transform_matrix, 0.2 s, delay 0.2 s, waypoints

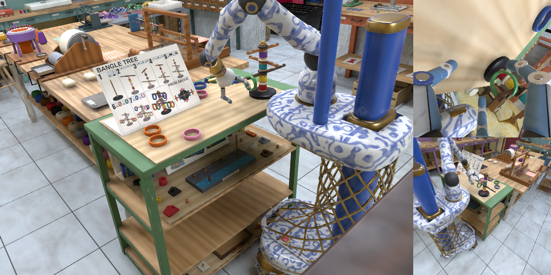R 416 84 932, 3 -63 -77, 2 -77 63, 100, tips 0 -58 147, 50 29 147, -50 29 147. Base. Camera -625 1105 1560, 67 -53 -51, -65 -75 -7
matrix: 0.999 0.023 0.028 0.416 0.036 -0.773 -0.633 0.084 0.007 0.634 -0.774 0.932; gripper: 0.100; thumb: 0.000 -0.058 0.147; index: 0.050 0.029 0.147; middle: -0.050 0.029 0.147
base: 0.000 0.000 0.000

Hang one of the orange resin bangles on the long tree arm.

matrix: 0.966 0.197 0.166 0.421 0.251 -0.866 -0.432 0.173 0.059 0.459 -0.887 0.935; index: 0.051 0.028 0.147; middle: -0.051 0.028 0.147
